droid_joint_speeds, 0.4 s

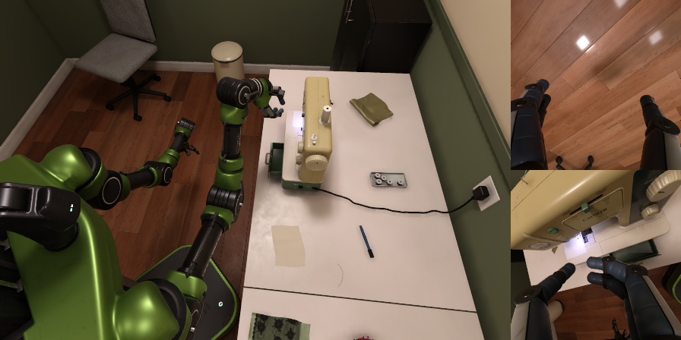R joints -36 67 84 -22 -91 166, 694 98 998, 45 -20 -87, -81 -49 -30, 17, tips 0 -39 146, 12 -3 138, -12 -6 136. L joints 41 32 51 -27 -113 -45, 442 593 405, 0 0 -100, -100 0 0, 126, tips 0 75 145, 12 -74 147, -12 -74 147. Torso joints 260. Camera 239 -391 1690, 30 44 -85, 78 -63 -4

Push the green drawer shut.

[-0.32, -0.43, 0.24, -0.54, -0.17, -0.07, 0.86, 0.000, 0.000, 0.000, 0.000, 0.000, 0.000, 0.000, 0.000, 0.000, 0.00, 0.00, 0.00, 0.00, 0.00, 0.00, 0.00, 0.000, 0.000, 0.000, 0.000, 0.000, 0.000, 0.000, 0.000, 0.000, 0.000]
